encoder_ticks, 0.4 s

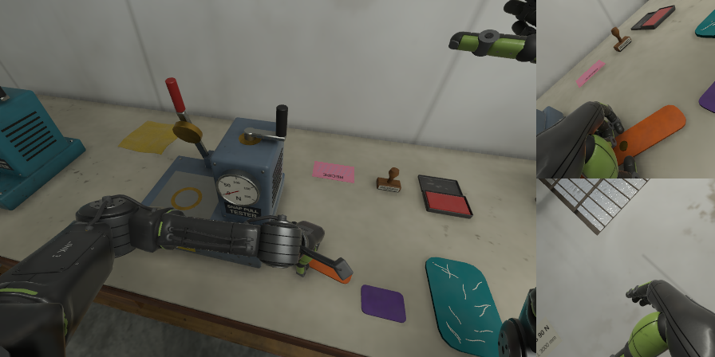R joints 44 20 -6 139 20 -67 98, 464 -140 491, 58 80 15, 73 -59 35, 96, tips 15 -12 123, 21 106 124, 4 106 125, -13 107 122, -28 104 102. L joints 58 27 -85 116 25 -77 75, 415 -5 -3, -2 -8 -100, -96 28 -1, 21, tips 16 -21 107, 17 -71 108, 6 -43 70, -10 -40 62, -21 -39 56. Torso joints 379. Camera 102 19 551, 70 17 -70, 24 -97 0
2547,2279,1984,3630,2279,1291,3164,96,15,-12,123,21,106,124,4,106,125,-13,107,122,-28,104,102,2704,2358,1082,3370,2336,1169,2903,21,16,-21,107,17,-71,108,6,-43,70,-10,-40,62,-21,-39,56,379

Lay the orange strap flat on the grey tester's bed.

2547,2279,1984,3630,2279,1291,3164,96,15,-12,123,21,106,124,4,106,125,-13,107,122,-28,104,102,2708,2357,1086,3374,2342,1162,2902,6,16,-28,104,18,-63,105,6,-43,66,-10,-41,58,-21,-40,53,379
